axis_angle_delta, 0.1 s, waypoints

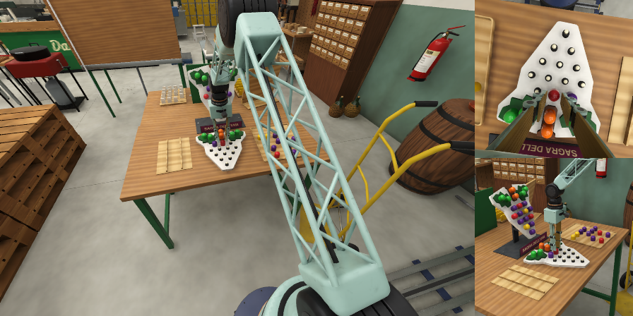R 948 74 896, 0 0 -100, 0 100 0, 39. Camera 59 191 1591, 69 -17 -70, -23 -97 0

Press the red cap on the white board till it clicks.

position: 0.0 0.0 0.1; rotation: 0.71 0.28 0.64 0.2; gripper: 4.0
